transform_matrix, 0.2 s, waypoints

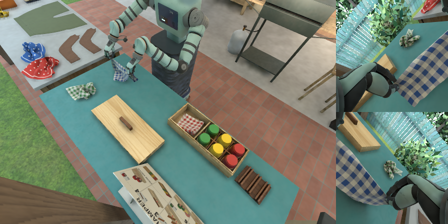R 553 -117 908, -1 -1 -100, 100 1 -1, 0, tips 13 35 102, 17 47 104, 3 48 104. L 554 103 908, -1 0 -100, -100 0 1, 0, tips 14 -35 103, 18 -47 104, 3 -47 104. Base. Camera 1006 773 1646, -45 -33 -83, -68 73 7
right matrix: -0.005 1.000 -0.009 0.553 1.000 0.005 -0.005 -0.117 -0.005 -0.010 -1.000 0.908; gripper: 0.000; thumb: 0.013 0.035 0.102; index: 0.017 0.047 0.104; middle: 0.003 0.048 0.104
left matrix: 0.004 -1.000 -0.013 0.554 -1.000 -0.004 -0.002 0.103 0.002 0.013 -1.000 0.908; gripper: 0.000; thumb: 0.014 -0.035 0.103; index: 0.018 -0.047 0.104; middle: 0.003 -0.047 0.104
base: 0.000 0.000 0.000

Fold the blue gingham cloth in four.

right matrix: 0.003 1.000 -0.022 0.567 1.000 -0.004 -0.002 -0.118 -0.003 -0.022 -1.000 0.896; thumb: 0.014 0.040 0.101; index: 0.017 0.043 0.103; middle: 0.003 0.046 0.103
left matrix: 0.004 -1.000 -0.026 0.568 -1.000 -0.004 0.000 0.104 0.000 0.026 -1.000 0.895; gripper: 0.001; thumb: 0.014 -0.041 0.100; index: 0.017 -0.042 0.102; middle: 0.004 -0.045 0.103
